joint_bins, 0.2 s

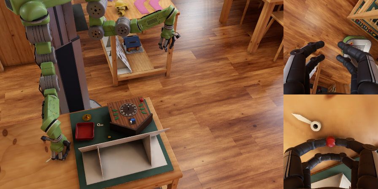R joints 33 -4 56 48 140 123 -15, 471 -433 5, 4 3 -100, -49 87 1, 13, tips 18 -14 130, 18 15 131, -18 4 129, -18 -6 130. L joints 39 -5 95 29 105 165 156, 422 474 208, 0 0 -100, 0 -100 0, 29, tips 18 23 146, 18 -22 147, -18 -22 147, -18 22 147. Torso joints 675. Base. Camera 1273 -742 1277, -45 53 -72, 74 68 3

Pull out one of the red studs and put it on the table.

128 129 125 128 130 125 130 0 128 128 128 128 128 128 128 128 128 128 128 128 128 128 128 128 128 128 128 59 128 128 128 128 128 128 128 128 128 128 128 128 128 128 128 128
